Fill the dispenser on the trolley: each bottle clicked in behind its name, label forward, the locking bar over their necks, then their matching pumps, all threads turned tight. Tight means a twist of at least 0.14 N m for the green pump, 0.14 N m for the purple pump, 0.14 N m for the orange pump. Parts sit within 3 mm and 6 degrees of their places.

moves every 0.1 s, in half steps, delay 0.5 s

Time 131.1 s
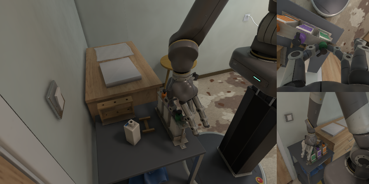C538 R534614357503600493552493415024t500476676i530603673m500523678r470602673e583460367

R504502502500600500500e525510451
R504502500500598500500i500498501r500499500
R504500500502598500500
R502500500502596500500
R502500500500590500500e529526439
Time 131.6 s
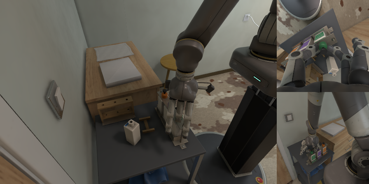C538 R535614358497600494461493408024t500476676i530599675m500523678r470595676e588460359

R502500500500580500500
R502500500500566500500
R502500500500554498500
R502500500500550498500
R502500500502548500500
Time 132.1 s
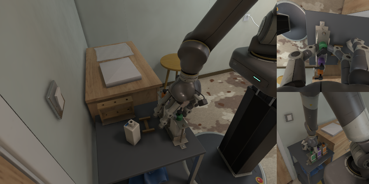C538 R535614357493600499403493479024t500476675i530597676m500523678r470594676e595464345

R502500500502542500500
R502500500500532500500
R502500500498518500500
hold
R500500500500502500500
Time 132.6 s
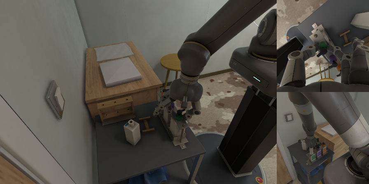C538 R535614357494600503409493540024t500476675i530597676m500523678r470594676e601471333

hold
hold
Rt500506498m500489497
R500498500t500499500m500499500
Rt500498500m500501500
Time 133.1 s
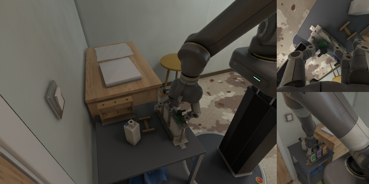C538 R535614357494600504421493561023t500476675i530597676m500523678r470594676e603474329

Rt500497500m500503500
Rt500497500m500503500
Rt500495500i500508496m500505500r500509496
Rt500495500i500516491r500516491
Ri500521487m500502500r500517491
R500496500i500517488r500516490
R500482500i500512490r500513491e514496498
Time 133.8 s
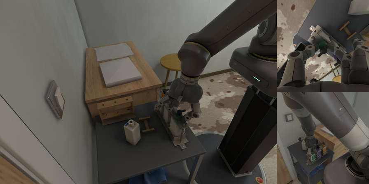C538 R535614357494600505421493561029t500474676i530597676m500526678r470594676e603474329

R500460502t500494500i500507493m500505500r500512491
R500432508500494500500t500486500i500505496m500514500
R499414522500484498500t500479500m500522500r500505496
R493416552500462496500t500474500i500502499m500526500
R488428580500442496500t500475500m500524500
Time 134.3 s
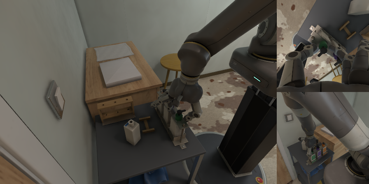C538 R535613357494600505421493561038t500468676i530618663m500530678r470614665e603473329

R484442600498426494500t500482500
R485452610500418494500m500508499e477456615
R485458614502416494500e480472598
R484460606502420494500i500501499e484480580
R486464592502430496500e485488558
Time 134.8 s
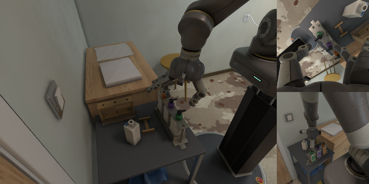C538 R534593365494600503410494543084t500447676i530625657m500553679r470624657e611463340

R490472576504444498500e489494534
R493482550504464498500e492498518
R495488528502480498500e494502508
hold
R498498504502498500500
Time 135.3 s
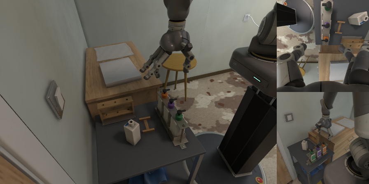C538 R531581394498600499405498469108t500433676i530624658m500565678r470625657e607451370

hold
hold
hold
hold
hold
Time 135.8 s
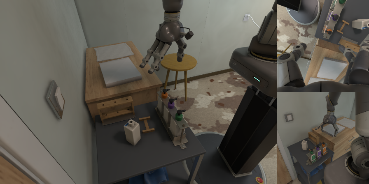C538 R529577404500600500416500447109t500433676i530623658m500565678r470625657e605450376

hold
hold
hold
hold
hold
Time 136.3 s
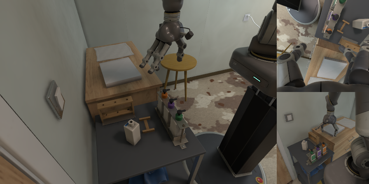C538 R529577404500600501416500446109t500433676i530623658m500565678r470625657e605450376

hold
hold
hold
hold
hold
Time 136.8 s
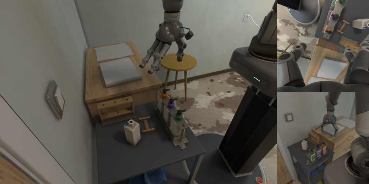C538 R529577404500600501416500446109t500433676i530623658m500565678r470625657e605450376

done
